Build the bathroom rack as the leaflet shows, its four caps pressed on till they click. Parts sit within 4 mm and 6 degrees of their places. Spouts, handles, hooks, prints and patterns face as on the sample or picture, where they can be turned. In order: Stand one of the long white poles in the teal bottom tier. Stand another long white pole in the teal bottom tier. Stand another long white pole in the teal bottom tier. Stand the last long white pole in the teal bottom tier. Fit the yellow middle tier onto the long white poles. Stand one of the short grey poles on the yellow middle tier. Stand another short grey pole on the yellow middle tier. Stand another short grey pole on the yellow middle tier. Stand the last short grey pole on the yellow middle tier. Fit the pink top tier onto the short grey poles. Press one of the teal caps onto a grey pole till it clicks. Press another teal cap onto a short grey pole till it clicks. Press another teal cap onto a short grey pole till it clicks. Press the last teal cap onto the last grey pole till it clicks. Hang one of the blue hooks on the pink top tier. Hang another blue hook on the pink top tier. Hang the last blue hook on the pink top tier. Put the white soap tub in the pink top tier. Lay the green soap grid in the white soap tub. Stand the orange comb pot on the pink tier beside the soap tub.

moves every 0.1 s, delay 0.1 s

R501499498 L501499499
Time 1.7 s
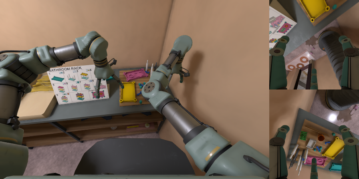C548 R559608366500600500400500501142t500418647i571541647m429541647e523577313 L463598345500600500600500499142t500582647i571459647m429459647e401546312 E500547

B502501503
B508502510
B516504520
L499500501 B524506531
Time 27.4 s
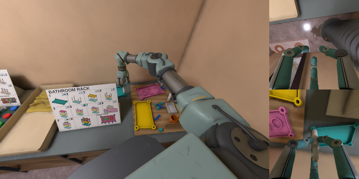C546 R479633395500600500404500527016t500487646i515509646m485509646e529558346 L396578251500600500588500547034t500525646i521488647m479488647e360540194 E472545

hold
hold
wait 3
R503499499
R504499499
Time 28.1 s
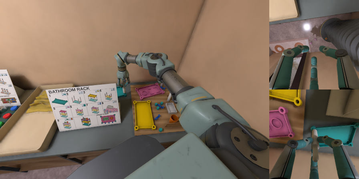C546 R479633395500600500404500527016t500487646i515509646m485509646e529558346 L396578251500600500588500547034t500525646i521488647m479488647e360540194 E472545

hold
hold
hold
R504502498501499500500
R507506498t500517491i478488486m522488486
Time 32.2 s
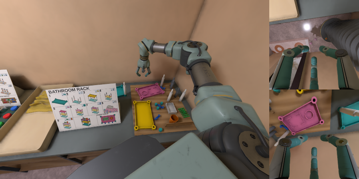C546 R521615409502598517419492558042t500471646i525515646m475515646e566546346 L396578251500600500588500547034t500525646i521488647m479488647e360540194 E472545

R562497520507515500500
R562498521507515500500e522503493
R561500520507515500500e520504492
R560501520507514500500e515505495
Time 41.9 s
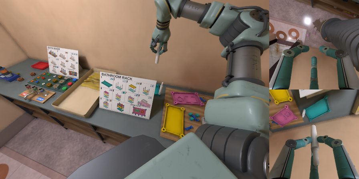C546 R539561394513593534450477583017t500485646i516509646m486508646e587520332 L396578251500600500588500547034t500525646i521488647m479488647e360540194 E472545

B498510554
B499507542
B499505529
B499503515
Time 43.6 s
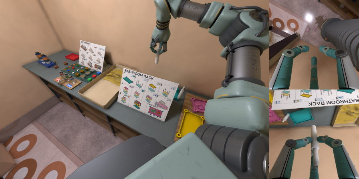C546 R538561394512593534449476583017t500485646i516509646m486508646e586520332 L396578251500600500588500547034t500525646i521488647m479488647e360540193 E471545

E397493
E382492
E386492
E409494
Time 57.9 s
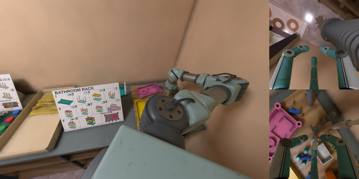C543 R577643398517593532557517420042t500471646i525514646m475515647e598565320 L403579181500600500540500592034t500525646i521488647m479488647e410541115 E433543

hold
R501499499
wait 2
Rt500505500i496498500m504497500
hold
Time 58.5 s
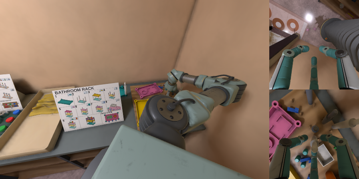C543 R577645398517593532557518420041t500471646i525514646m475515647e598567320 L403579181500600500540500592034t500525646i521488647m479488647e410541115 E433543

Rt500505500i496498500m505497500
Rt500505500i496498500m505497500
Rt500505500i496498500m505498500
Rt500505500i496498500m505497500
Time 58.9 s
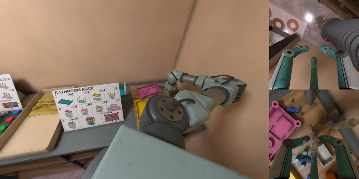C543 R577645398517593532557518420029t500478646i520512646m480511647e598567320 L403579181500600500540500592034t500525646i521488647m479488647e410541115 E433543

Rt500505500i496498500m505497500
Rt500505500i496497500m505497500
Rt500502500i496497500m503499500
Rt500504498i494497497m506496497
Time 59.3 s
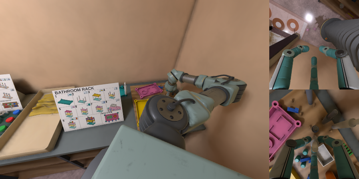C543 R577645398517593532557518420020t500483647i517510647m485509648e598567320 L403579181500600500540500592034t500525646i521488647m479488647e410541115 E433543

Rt500509495i488493493m512493493
Rt500513493i484491490m517490489
R501495499
R501489499t500508496i490494495m511494494
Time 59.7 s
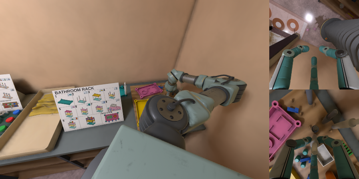C543 R577645398517593532557518420017t500484646i515509646m486508646e598567320 L403579181500600500540500592034t500525646i521488647m479488647e410541115 E433543

R496482500500499500500
R487478503500497500500
R472476508500495500500
R459477513500493500500e488489523
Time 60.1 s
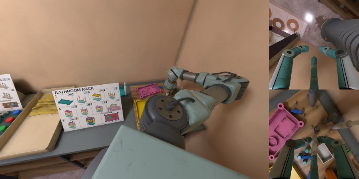C543 R573638400516593533559518421018t500484646i515509646m486508646e597562322 L403579181500600500540500592034t500525646i521488647m479488647e410541115 E433543

R447479517500492500500e481493532
R442481519500491500500e477495535
R440484519500491500500e473495537
R439485519500490500500e470494538
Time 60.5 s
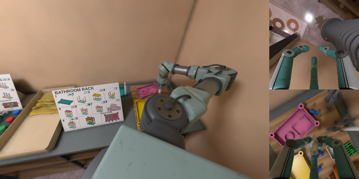C543 R556632406513593534566517427018t500484646i515509646m486508646e592560331 L403579181500600500540500592034t500525646i521488647m479488647e410541115 E433543

R439486518500491501500e468495537
R438487517500491501500e464497537
R438486516500491501500e464497534
R437486515500490500500e460495534
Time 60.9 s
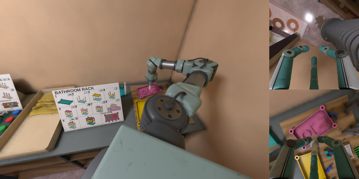C543 R534628413508593535574518435018t500484646i515509646m486508646e582559344 L404579181500600500540500592034t500525646i521488647m479488647e411541115 E433543

R437488513500490500500e457495533
R437487512501491500500e457494530
R436486509501491500500e455495527
R437487507501491500500
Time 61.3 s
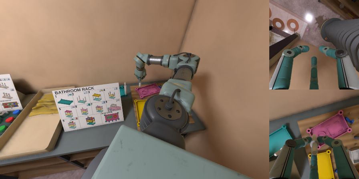C543 R511624418504593536581518444018t500484646i515509646m486508646e567557355 L404579181500600500540500592034t500525646i521488647m479488647e411541114 E433543

R436486506500491501500
R436486504500491501500
R435486502500491500500
R435487500500490500500
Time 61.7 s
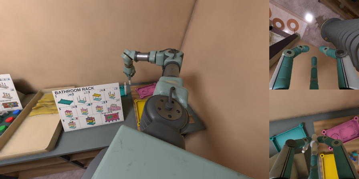C543 R488620421500593536587518454018t500484646i515509646m486508646e551555364 L404579181500600500540500592034t500525646i521488647m479488647e411541114 E433543

R436487498501490500500
R436487497501491501500
R436486495501491500500
R436487493500491500500e442491504
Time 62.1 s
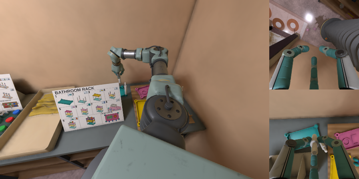C543 R465616421496593536592518464018t500484646i515509646m486508646e533553369 L404579181500600500540500592034t500525646i521488647m479488647e411541114 E433543

R435489492500490500500
R435492492500491501500
R436499492501491501500
R438509492501491501500
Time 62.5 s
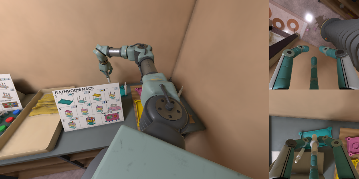C543 R441613419492593535595518475018t500484646i515509646m486508646e513551370 L404579181500600500540500592034t500525646i521488647m479488647e411541114 E433543

R445521492501491500500
R456533494500491500500
R471539495500492500500t500509496i489493494m513493493
R485539497500493501500t500510495i487492493m514492492
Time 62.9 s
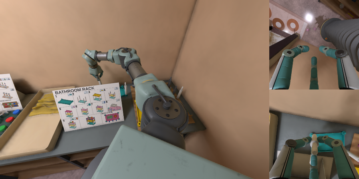C543 R422621417489593534597517485018t500484646i515509646m486508646e494554367 L404579181500600500540500592034t500525646i521488647m479488647e412541114 E433543

R495533498t500512495i485491492m516492491
R500525499
R501515499t500509496i488493494m513493493
R501508499t500507497i490494495m511494494
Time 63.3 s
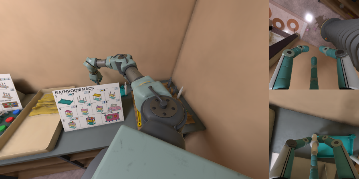C543 R419633416486593533598518490017t500484646i515509646m486508646e489561365 L404579181500600500540500592034t500525646i521488647m479488647e412541114 E433543

R501504499
hold
Rt500508496
hold
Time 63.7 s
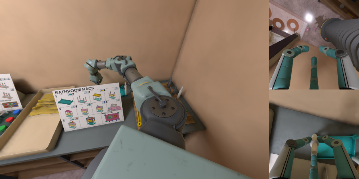C543 R419635417486593533598518490018t500484646i516509646m486508646e489563365 L404579181500600500540500592034t500525646i521488647m479488647e412541114 E433543

hold
hold
hold
R501500499498500499500t500510496i488493494m513492493
R501502499496500499500t500514493i482489489m519489488
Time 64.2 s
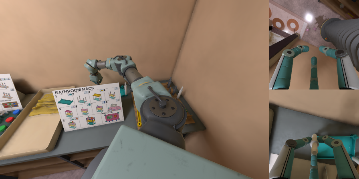C543 R419635417486593533598518490018t500484646i516509646m486508646e489563365 L404579181500600500540500592034t500525646i521488647m479488647e412541114 E433543

R501504499494499498500t500515492i481489488
R502504499494500499500m520489487
R501506498i481489489
R502507498498500500500
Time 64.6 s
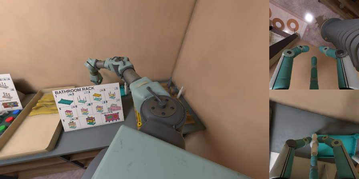C543 R419637416488596527598516489017t500485646i515509645m486508646e486564364 L404579181500600500540500592034t500525646i521488647m479488647e412541114 E433543

R502510498
R502510499
R501513499t500516492i480488488m520488487
R501515499t500518490i477487485m523487484
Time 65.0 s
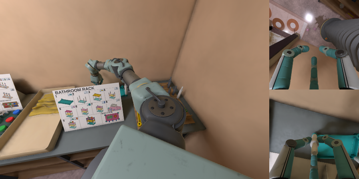C543 R419640417487596526598516489016t500484646i516508645m487507646e484566363 L404579181500600500540500592034t500525646i521488647m479488647e411541115 E433543

R502518499t500520489i474486483m525486483
R503518500t500521488i473486482m526485482
R503516501
Ri473486482m526485481
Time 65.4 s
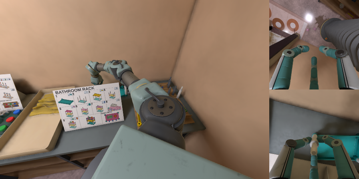C543 R419642417487595527598516489016t500485645i516508645m487507645e482568363 L404579181500600500540500592034t500525646i521488647m479488647e411541115 E433543

hold
hold
hold
R503513501
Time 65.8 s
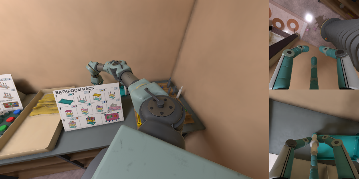C543 R418642418487596527598516489016t500485645i516508645m488507644e481569363 L404580182500600500540500592034t500525646i521488647m479488647e410541116 E433543

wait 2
R503509501t500511495i485492493m514492493
R503506501t500501500i499500500m501500500
R502503500t500499500i501501500m499501500
R502500500t500498500i501501500m497502500
R502497500t500496499i502501499m497502500
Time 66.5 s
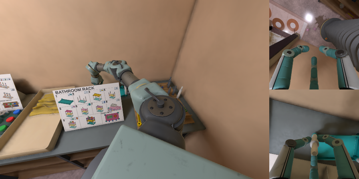C543 R419643417488596526598516489019t500483646i518508646m487507645e482568363 L404579182500600500540500592034t500525646i521488647m479488647e411541115 E433543

R502493499t500491500i506504500m492505501
R502488498t500490501i508506501m489506502
R502481498i505504501
R502471498i502503501m495503501
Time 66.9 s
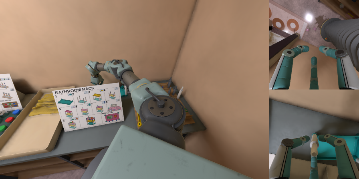C543 R419642416488596526598515489033t500475646i523512646m480512646e484567362 L404579181500600500540500592034t500525646i521488647m479488647e412541114 E433543

R501464498
R501459499t500499500
R504459499
R512464498500499499500
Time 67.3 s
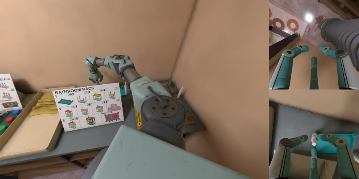C543 R419631416488596526598516489042t500472647i525514646m475514647e486561364 L404579181500600500540500592034t500525646i521488647m479488647e412541114 E433543

R524470497500499498500
R541479496500498497500
R556485495500497496500
R568491494500497495500
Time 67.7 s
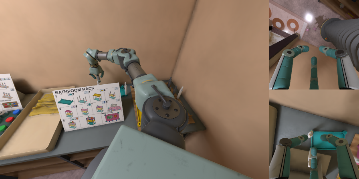C543 R426620416489596526599514491042t500471647i525515646m475514647e496554368 L404579181500600500540500592034t500525646i521488647m479488647e412541114 E433543

R572493494500497495500
R573496493500497495500
R573496493500496495500
R572497493500496495500
